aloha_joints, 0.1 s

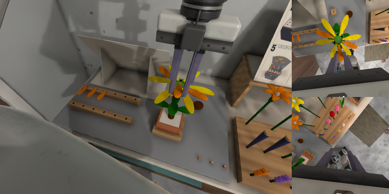R joints 133 68 -104 121 -63 104 104, 335 -300 1103, 0 0 -100, -77 -64 0, 63. L joints 121 26 -101 101 -56 89 80, 384 76 1079, -10 -2 -99, 16 -99 0, 21. Torso joints 367. Base. Head 28 50. Camera 138 36 1332, 56 30 -77, 47 -88 0
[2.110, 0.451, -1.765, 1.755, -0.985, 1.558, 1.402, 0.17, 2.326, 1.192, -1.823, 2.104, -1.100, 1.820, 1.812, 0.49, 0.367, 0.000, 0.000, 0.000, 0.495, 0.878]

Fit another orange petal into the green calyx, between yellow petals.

[2.106, 0.455, -1.767, 1.762, -0.990, 1.554, 1.400, 0.00, 2.326, 1.191, -1.823, 2.104, -1.099, 1.820, 1.812, 0.49, 0.367, 0.000, 0.000, 0.000, 0.494, 0.878]
